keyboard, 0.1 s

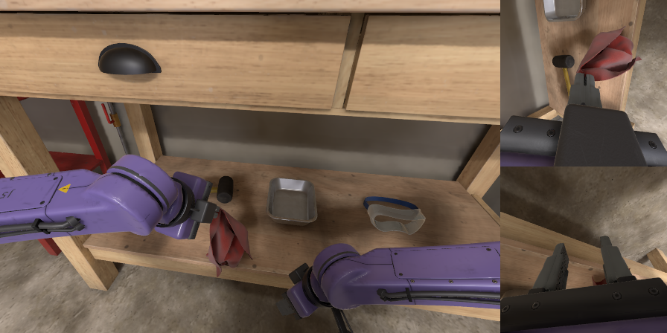R 93 537 251, -25 93 26, -82 -6 -57, 45. L -79 334 327, 25 75 62, -28 67 -69, 2. Base. Head 10 35. Camera 836, 0 57 82, 100 0 0

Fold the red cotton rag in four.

R> d2 s2 q1 L> d2 r3 s3 i1 x2
